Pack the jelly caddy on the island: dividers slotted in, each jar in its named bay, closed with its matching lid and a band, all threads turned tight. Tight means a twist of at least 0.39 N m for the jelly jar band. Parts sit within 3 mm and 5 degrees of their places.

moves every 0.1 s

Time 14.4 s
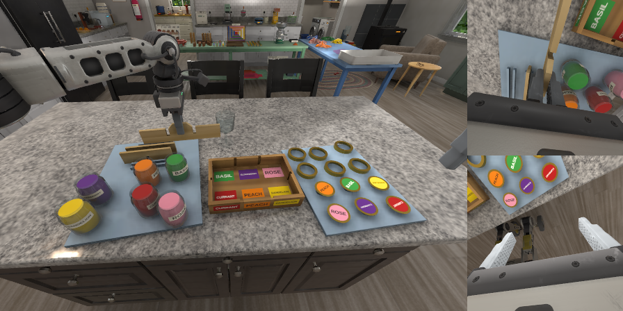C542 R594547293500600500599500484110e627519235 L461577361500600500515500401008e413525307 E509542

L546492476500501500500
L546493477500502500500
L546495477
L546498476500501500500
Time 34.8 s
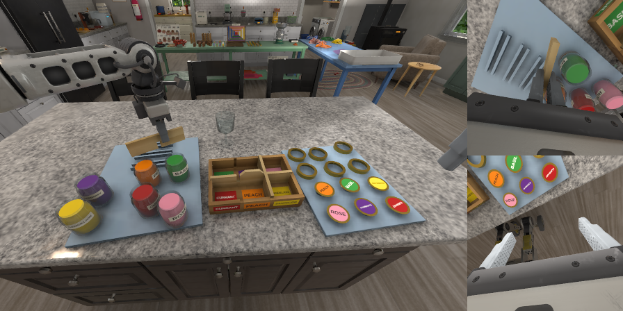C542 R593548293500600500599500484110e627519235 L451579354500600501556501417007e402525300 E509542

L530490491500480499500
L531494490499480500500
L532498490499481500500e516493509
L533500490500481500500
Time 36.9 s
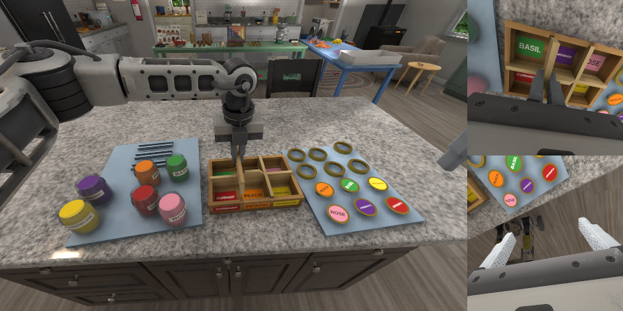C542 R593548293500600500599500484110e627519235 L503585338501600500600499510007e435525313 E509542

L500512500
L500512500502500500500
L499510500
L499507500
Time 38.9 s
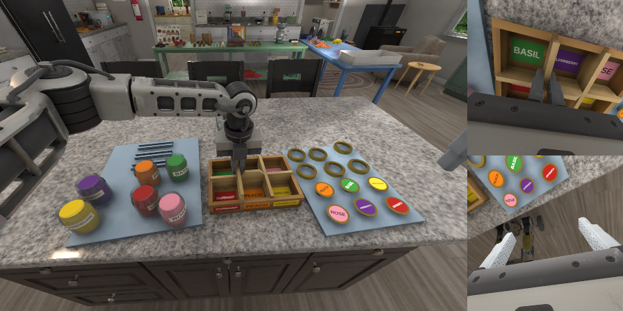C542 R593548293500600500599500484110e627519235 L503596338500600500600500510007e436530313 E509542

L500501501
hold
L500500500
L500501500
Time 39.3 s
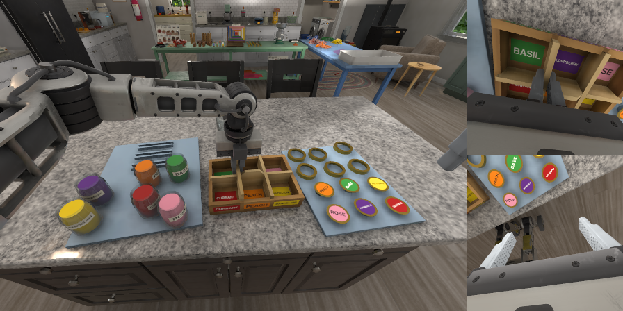C542 R593548293500600500599500484110e627519235 L503596338500600500600500510007e436530313 E509542

L500505500
L500510500
L500511500
L500508500e501501500
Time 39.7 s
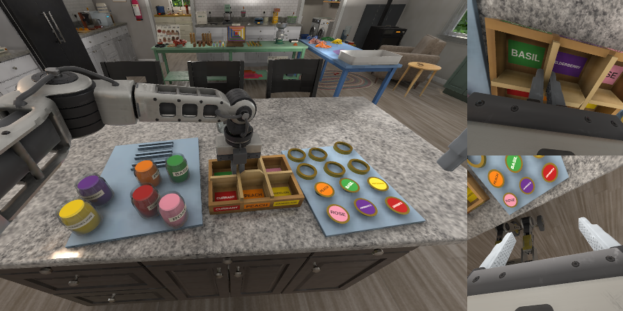C542 R593548293500600500599500484110e627519235 L503600338500600500600500510007e436532314 E509542

L500504500e501498500
L500501500500500500513
hold
hold
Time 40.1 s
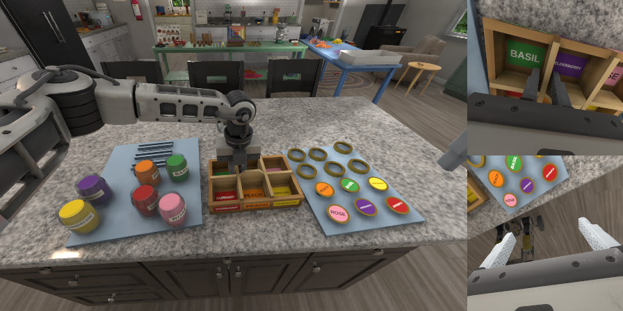C542 R593548293500600500599500484110e627519235 L503601338500600500600500510021e437531314 E509542

hold
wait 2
L500493500
L500485500
L498473500
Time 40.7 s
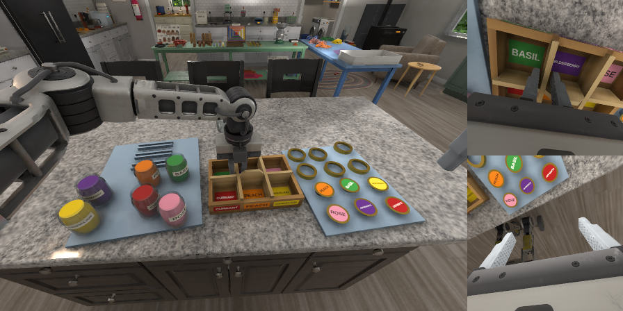C542 R593548293500600500599500484110e627519235 L503598338500600500600500510021e436530313 E509542

L494467500500500500540
L482470501500500500540
L470478502500500500532
L459485502
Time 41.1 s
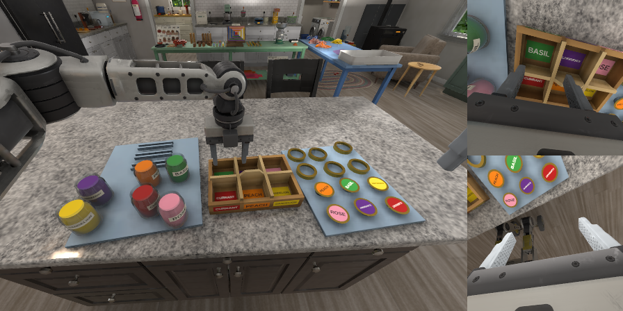C542 R593548293500600500599500484110e627519235 L495585338500600501600500510067e428524312 E509542

L453489502
L451491503
L452492503
L453493502
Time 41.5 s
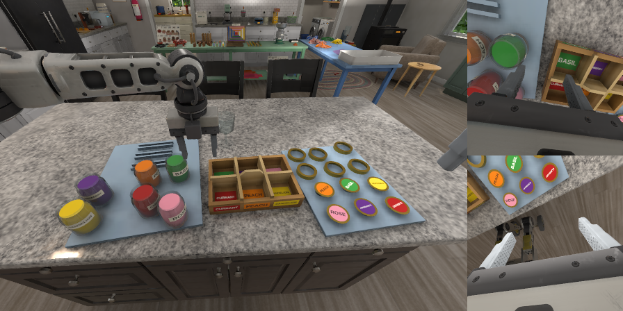C542 R593548293500600500599500484110e627519235 L475581339500600501600500510067e411523305 E509542

L456493502
L467495502
L479497501
L491499501
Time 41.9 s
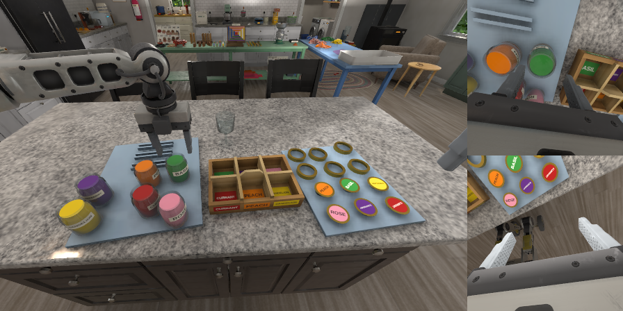C542 R594548293500600500599500484110e627519235 L460579340500600501600500510067e401523299 E509542

hold
hold
L500500500
L499501500
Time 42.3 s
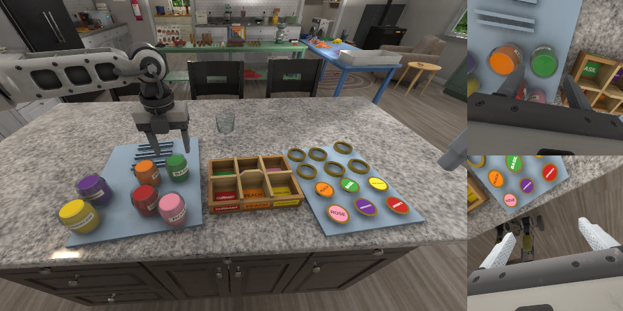C542 R594548293500600500599500484110e627519235 L459579340500600500600500510067e401523299 E509542

L499504500
L499509500
L499515501e501502501
L499519500
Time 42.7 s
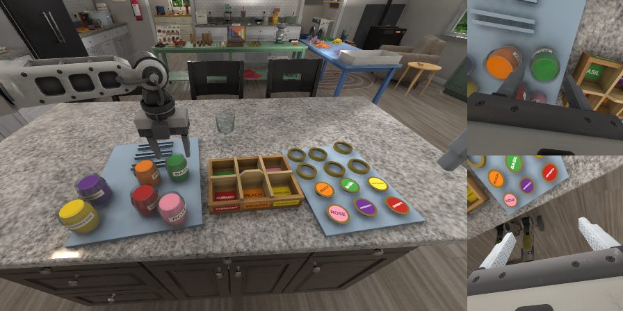C542 R593548293500600500599500484110e627519235 L459584340500600500600500510067e400524299 E509542

L499516500
L499511500
L500506500
hold
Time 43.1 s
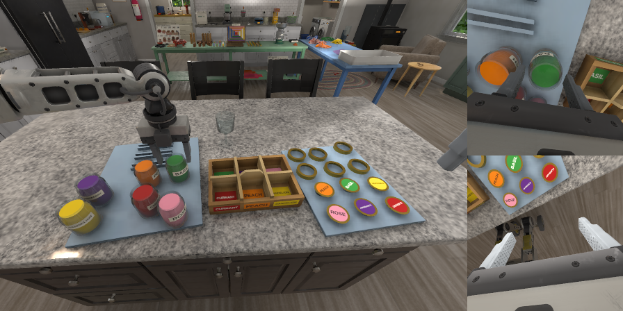C542 R593548293500600500599500484110e627519235 L459588340500600500600500510067e400526299 E509542

hold
L500500500499500500476
hold
hold
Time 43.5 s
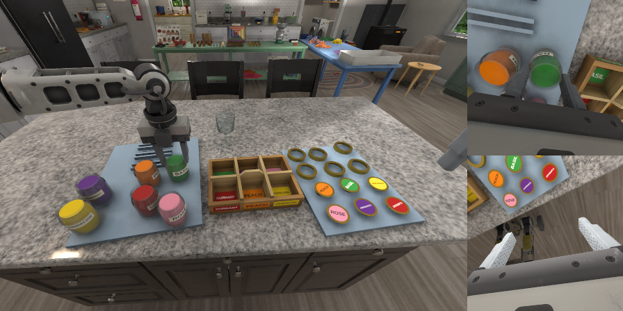C542 R593548293500600500599500484110e627519235 L459588340500600500600500510053e401526299 E509542

hold
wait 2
L501491500
L503482500
L514472501
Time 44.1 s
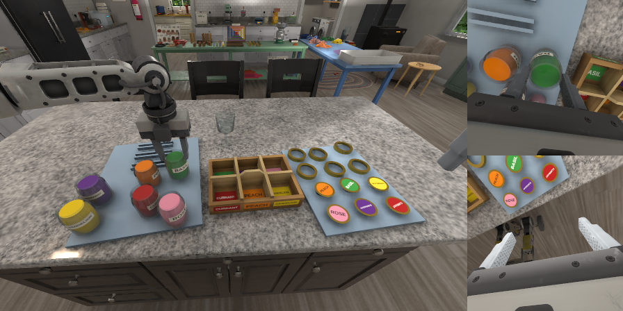C542 R594548293500600500599500484110e627519235 L460583340500600499599500510053e401525299 E509542

L527467501
L541471502
L549479502
L552486502
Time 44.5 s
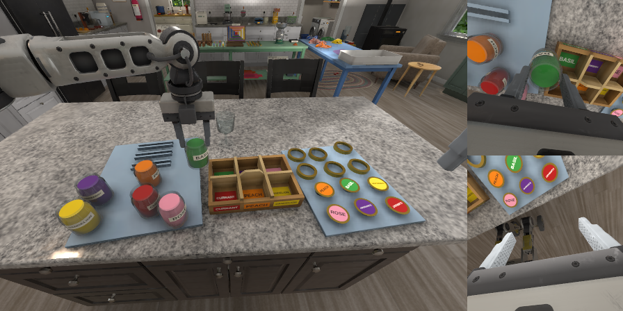C542 R593548293500600500599500484110e627519235 L478573341499600499600501510053e413520305 E509542

L549491502
L538494501e531493509
L524496500
L511497500501500499500
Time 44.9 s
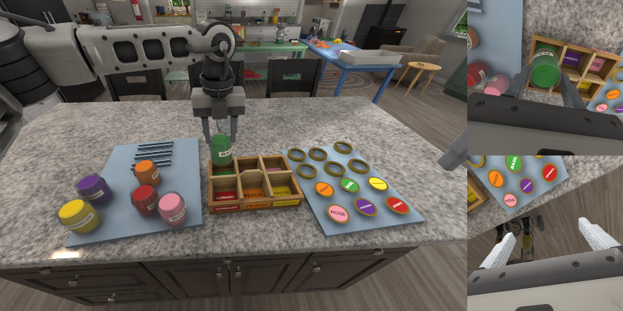C542 R593548293500600500599500484110e627519235 L492571341499600499600501510053e427517310 E509542

hold
L500499500
hold
L500500500
L500504500
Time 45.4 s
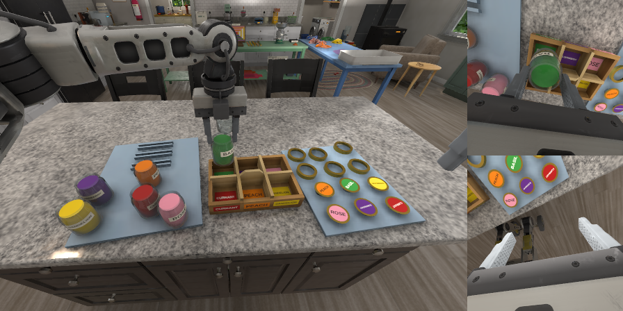C542 R593548293500600500599500484110e627519235 L493571341500600500600500510053e427517310 E509542

L500511500
L499520500
L499526500
L500529500
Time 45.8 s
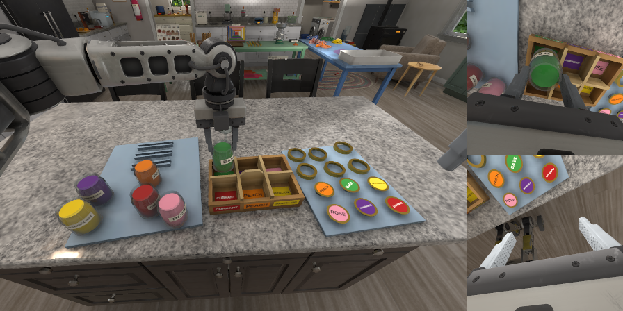C542 R593548293500600500599500484110e627519235 L493579341500600500600500510053e427521311 E509542

L500527499
L500520499
L500512500
hold
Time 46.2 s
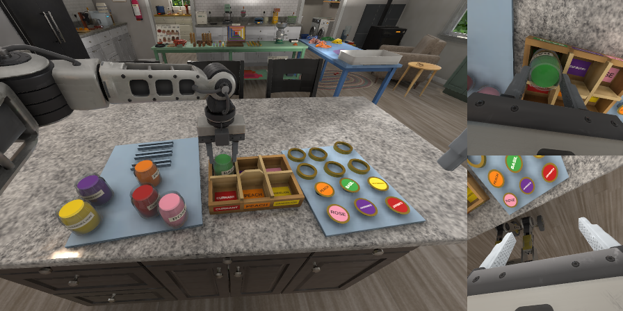C542 R594548293500600500599500484110e627519235 L493589341500600500600500510053e427526312 E509542

L500501500500500500510
hold
hold
hold
hold
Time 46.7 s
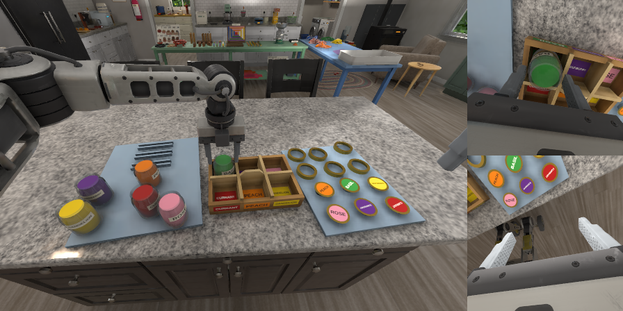C542 R593548293500600500599500484110e627519235 L493589341500600500600500510063e427526312 E509542

hold
L500493500
L497486499500500500504
L488483498
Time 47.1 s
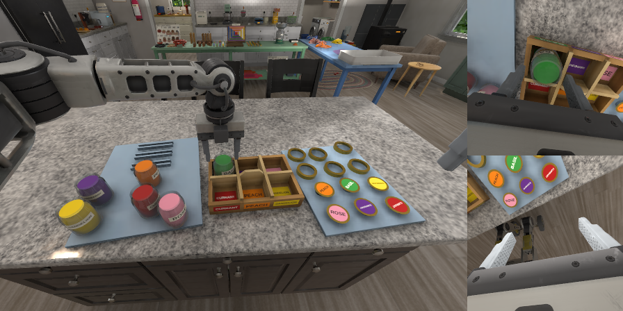C542 R593548293500600500599500484110e627519235 L492585341500600500600500510067e427524311 E509542

L477485497
L464490496
L454494495
L449497494
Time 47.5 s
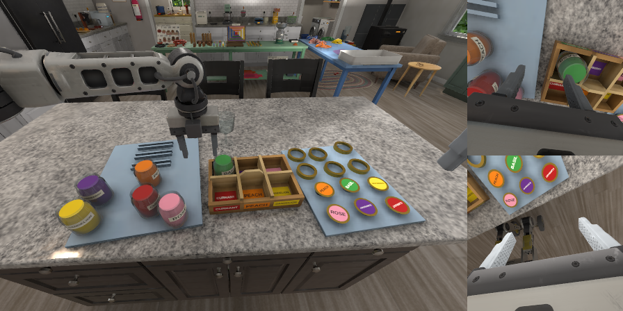C542 R593548293500600500599500484110e627519235 L475581339501600500600499510067e413523306 E509542

L448497493e459499476
L448496493e462499474
L449496494e464502472
L451497494e468504472
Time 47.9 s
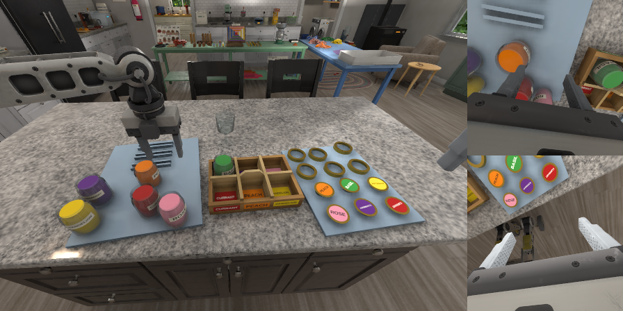C542 R593548293500600500599500484110e627519235 L453580337501600500600499510067e396523295 E509542

L454497494e473504473
L465498496e481502479
L478499498
L490499499
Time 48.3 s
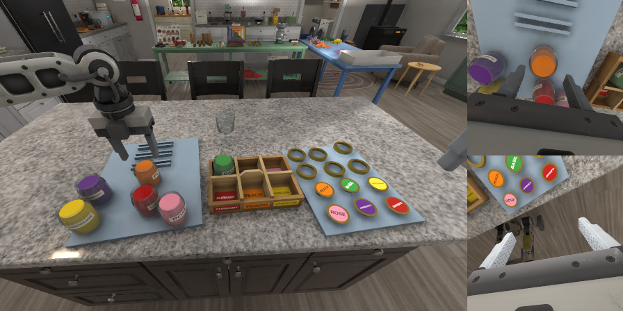C542 R594548293500600500599500484110e627519235 L439579335501600500600499510067e387524286 E509542

hold
hold
L500500500
L500501500
L500504500
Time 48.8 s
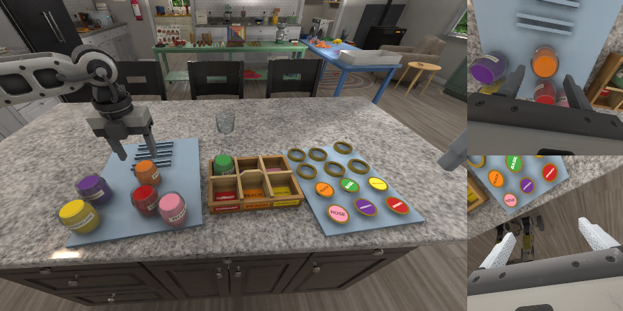C542 R593548293500600500599500484110e627519235 L439579335500600500600500510067e387524285 E509542

L500509500
L500515500
L500519500
L500517500
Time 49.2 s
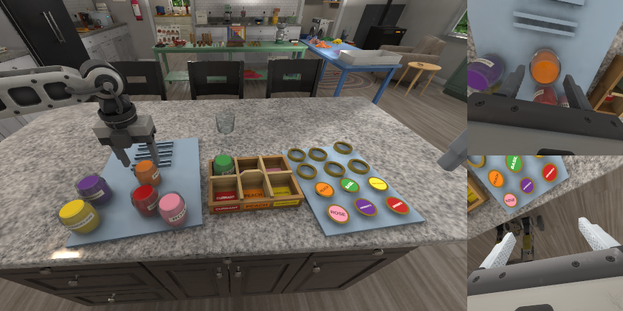C542 R593548293500600500599500484110e627519235 L439586335500600500600500510067e387526285 E509542

L500512500
hold
hold
L500500500
L500500500500500501476
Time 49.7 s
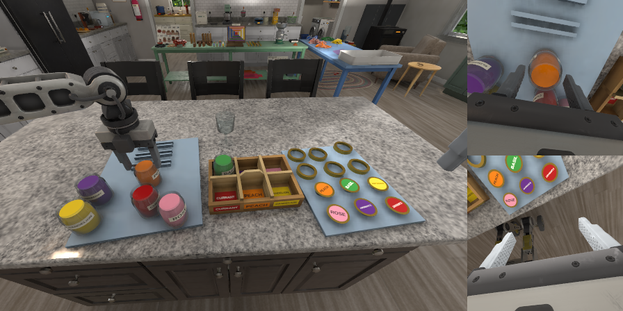C542 R593548293500600500599500484110e627519235 L439588335500600500600500510067e387527285 E509542

hold
hold
hold
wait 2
L501493500
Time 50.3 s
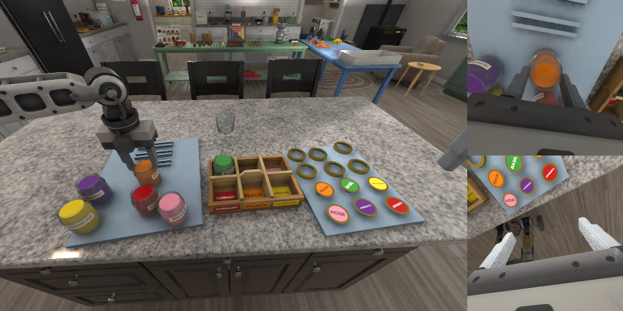C542 R593548293500600500599500484110e627519235 L439588335499600500600501510053e387527286 E509542

L503485499
L514478498
L526475497
L537476495
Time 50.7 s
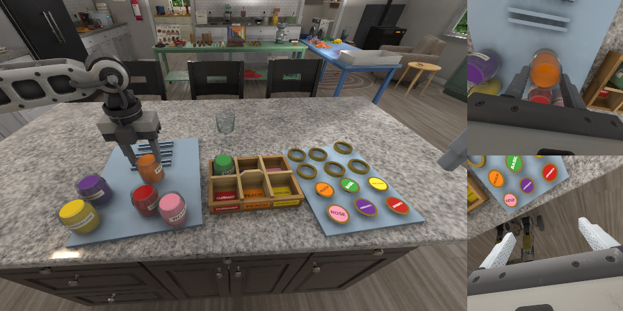C542 R594548293500600500599500484110e627519235 L445580334499600500600501510053e389525288 E509542

L545478494e524486522
L549480493e527486523
L549480493e531486523
L549481493e532486521
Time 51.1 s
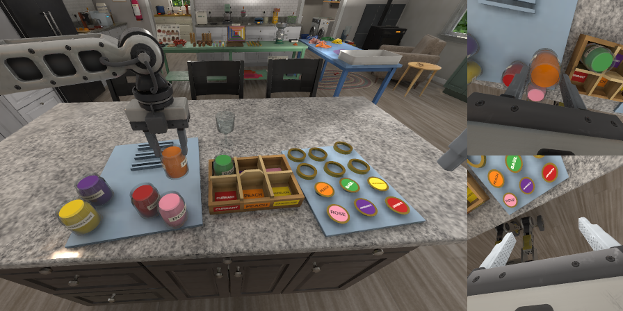C542 R593548293500600500599500484110e627519235 L465572331499600500600501510053e401519298 E509542

L550483493e536486520
L551487493e539488519
L551491493e541490517
L551496493e543493515
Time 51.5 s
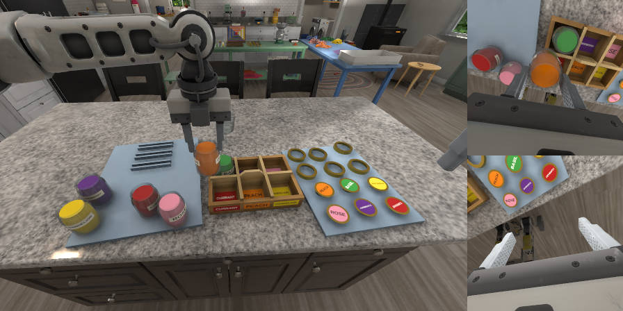C542 R593548293500600500599500484110e627519235 L487566328499600500600501510053e418514307 E509542

L551500492e545497513
L550506492e544500510
L546509493e541502507
L533509495e530502504
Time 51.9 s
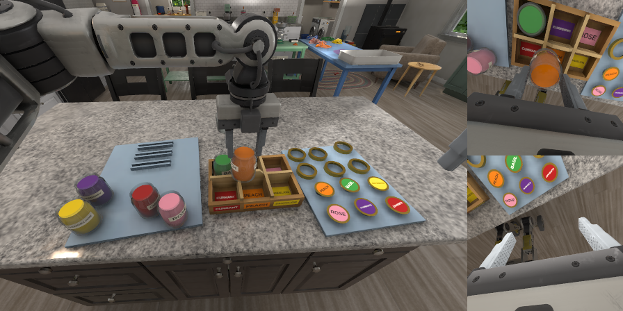C542 R593548293500600500599500484110e627519235 L508568324499600500600501510053e438513311 E509542

L520507498
L509504499
hold
hold
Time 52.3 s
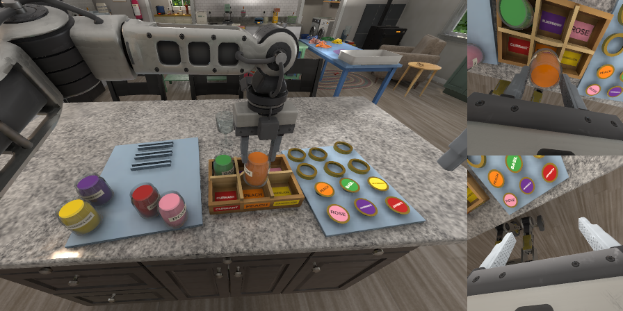C542 R593548293500600500599500484110e627519235 L514571324499600500600501510053e443514312 E509542

hold
hold
L500504500
L500511500
L500520500
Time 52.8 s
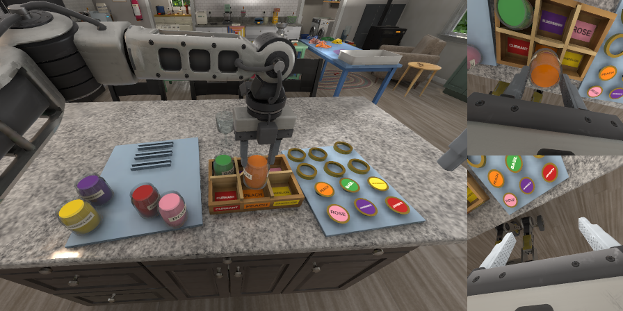C542 R593548293500600500599500484110e627519235 L514574324499600500600501510053e443515312 E509542

L500526500
L499528500
L500526500
L500520500
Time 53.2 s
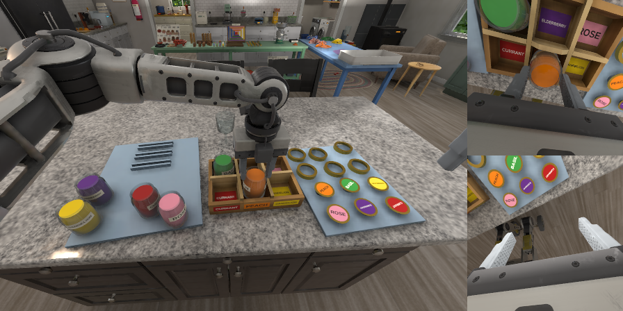C542 R593548293500600500599500484110e627519235 L514585324499600500600501510053e443521313 E509542

L500512499
L500504500
L500501500500500500510
hold
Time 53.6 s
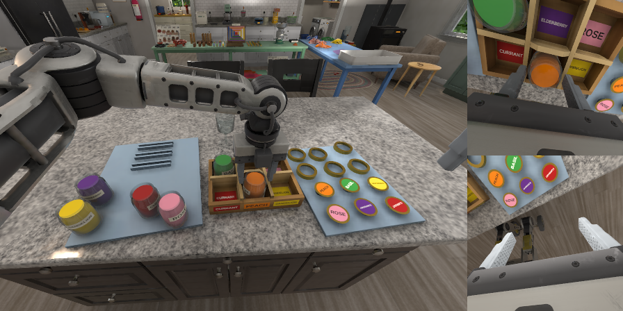C542 R593548293500600500599500484110e627519235 L514589324499600500600501510063e444523313 E509542

hold
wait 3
L499493499
L497486499500500500504
L489484496
